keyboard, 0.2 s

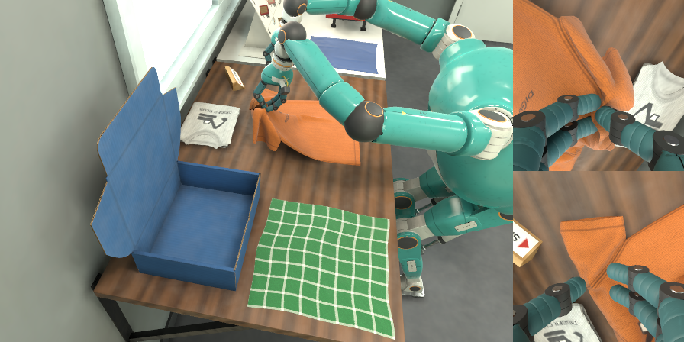R 76 698 1162, -20 98 4, 84 19 -51, 19, tips 0 -20 144, 12 16 147, -12 18 148. L 37 683 935, -26 96 5, -95 -24 -22, 0, tips 0 6 142, 12 -6 144, -12 -7 144. Base. Camera 825, 1 72 70, 100 -1 0

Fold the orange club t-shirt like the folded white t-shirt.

R> a3 f6 s4 q2 l1 z7 index 0 1 0 middle 0 1 -1
